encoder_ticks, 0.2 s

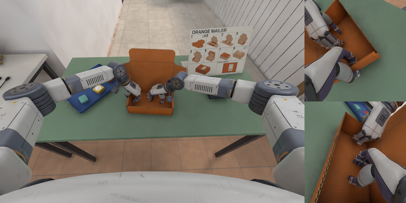R joints 69 29 -96 83 86 -36 -20, 558 -24 797, 1 0 -100, 34 94 0, 42, tips 14 20 124, 21 77 125, 5 77 125, -12 78 122, -28 81 109. L joints 67 31 -85 76 89 -66 -53, 561 128 801, 2 29 -96, 6 96 29, 6, tips 15 -34 123, 23 -55 123, 6 -55 121, -10 -44 57, -22 -42 51. Torso joints 702. Base. Head 0 55. Camera 121 0 1403, 58 0 -81, 0 -100 0
2839,2379,956,2993,3023,1633,1818,42,14,20,124,21,77,125,5,77,125,-12,78,122,-28,81,109,2811,2398,1080,2912,3057,1302,1448,6,15,-34,123,23,-55,123,6,-55,121,-10,-44,57,-22,-42,51,702,0,0,2048,2050,2669

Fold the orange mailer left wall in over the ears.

2831,2378,954,2984,3026,1637,1810,45,15,17,124,21,77,125,4,77,125,-12,78,122,-28,80,109,2805,2404,1090,2907,3074,1304,1431,0,15,-35,123,23,-54,122,6,-54,121,-10,-43,57,-22,-42,52,702,0,0,2048,2051,2669
